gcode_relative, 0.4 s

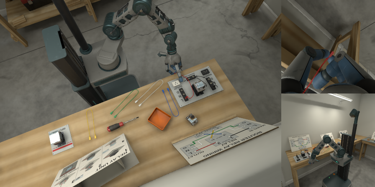R 450 -204 806, -6 -48 -87, 100 -7 -3, 0, tips 0 -8 156, -24 0 99, 0 11 155, -126 0 136. Base. Camera 77 -739 1996, 8 38 -92, 93 -37 -7

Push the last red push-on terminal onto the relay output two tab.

G91 G1 X-0.4 Y3.4 Z25.7 A0.0 B0.0 C0.0 S0.0
